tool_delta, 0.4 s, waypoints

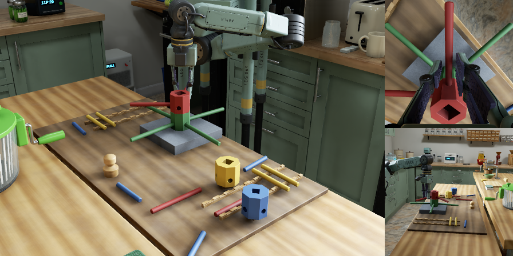R -33 491 1297, 0 100 0, 99 0 -11, 23. Base. Camera 621, 0 43 90, 100 1 0

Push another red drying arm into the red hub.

R500500432 B500500500
